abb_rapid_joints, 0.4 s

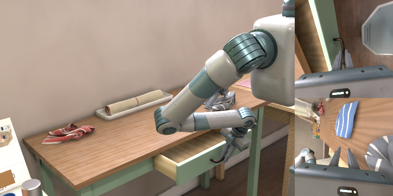R joints 55 51 -81 88 128 -48 6, 585 -169 922, 0 82 -57, 0 -57 -82, 26. L joints 46 14 -117 125 15 -102 30, 306 15 782, 39 0 -92, -92 0 -39, 11. Torso joints 839. Base. Camera -589 1182 1622, 73 -59 -34, -64 -77 -4
T_ROB_R: MoveAbsJ [55.4,51.1,-80.9,87.9,128.1,-47.9,5.9], vmax, fine, tool0;
T_ROB_R: g_MoveTo 26.4;
T_ROB_L: MoveAbsJ [46.2,13.5,-117.1,124.6,14.5,-101.6,30.3], vmax, fine, tool0;
T_ROB_L: g_MoveTo 10.7;
Set_torso [839.2];
Set_base [0.0,0.0,0.0];

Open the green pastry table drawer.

T_ROB_R: MoveAbsJ [55.4,51.2,-80.9,88.1,128.0,-47.8,6.0], vmax, fine, tool0;
T_ROB_L: MoveAbsJ [45.6,13.3,-117.3,125.2,15.7,-101.7,29.9], vmax, fine, tool0;
T_ROB_L: g_MoveTo 0.5;
Set_base [-0.1,0.0,0.0];
